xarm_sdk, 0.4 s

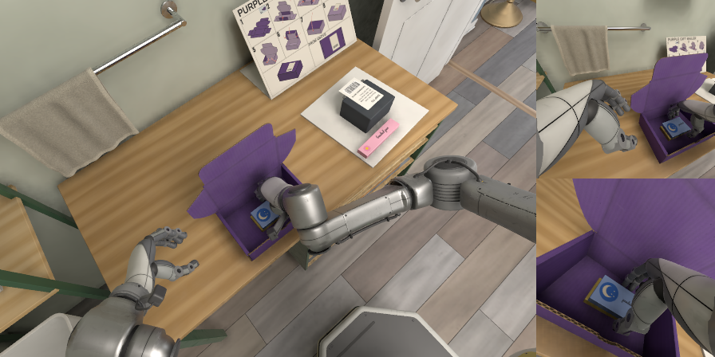R 635 1 841, 0 0 -100, 100 -1 0, 68, tips 12 9 134, 25 93 135, 7 93 135, -12 93 131. L 623 234 1004, -4 -57 -82, -100 7 0, 49, tips 13 -18 134, 25 -83 135, 7 -84 135, -11 -85 132. Base. Camera 365 145 1627, 40 -21 -89, -62 -78 -9
right.set_servo_cartesian([635.1, 0.7, 840.6, -179.8, -0.2, 89.3])
right.set_gripper_position(553)
right.move_thumb(11.7, 8.9, 134.0)
right.move_index(25.5, 92.6, 135.4)
right.move_middle(6.6, 92.6, 134.8)
right.move_ring(-11.5, 92.9, 131.1)
left.set_servo_cartesian([623.4, 233.8, 1003.7, 180.0, -35.0, -93.9])
left.set_gripper_position(404)
left.move_thumb(13.3, -18.0, 133.7)
left.move_index(24.9, -83.4, 135.2)
left.move_middle(6.8, -83.6, 135.3)
left.move_ring(-11.0, -84.7, 131.5)
base.move(0.0, 0.0, 0.0)

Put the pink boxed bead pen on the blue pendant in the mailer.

right.set_servo_cartesian([634.1, -27.7, 916.9, -179.8, -0.2, 89.3])
right.set_gripper_position(472)
right.move_thumb(12.7, 13.8, 134.0)
right.move_index(24.5, 87.7, 135.4)
right.move_middle(6.6, 87.4, 134.9)
right.move_ring(-11.5, 87.9, 131.1)
left.set_servo_cartesian([623.3, 234.1, 1003.7, 180.0, -34.9, -93.9])
left.move_thumb(13.3, -18.3, 133.7)
left.move_index(24.9, -83.2, 135.6)
left.move_middle(6.8, -83.9, 135.4)
